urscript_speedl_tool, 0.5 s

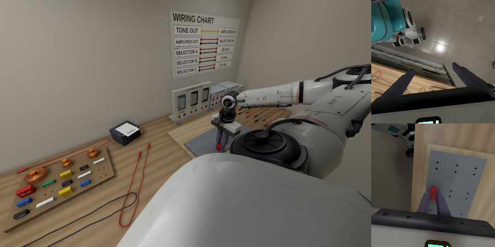R 178 461 455, 0 100 0, -60 0 80, 19. L -324 216 -298, 0 100 0, -43 0 -90, 128. Base. Head -64 35. Camera 1358, 0 57 82, 100 0 0

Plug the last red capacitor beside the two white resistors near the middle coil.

speedl(in_tool([0.075, 0.037, -0.109, 0.00, 0.00, 0.00]), a=5) # right
rq_move(255) # right
speedl(in_tool([0.000, 0.000, 0.000, 0.00, 0.00, 0.00]), a=5) # left
rq_move(0) # left
set_base([0.000, 0.000, 0.000])
set_head([0.00, 0.00])
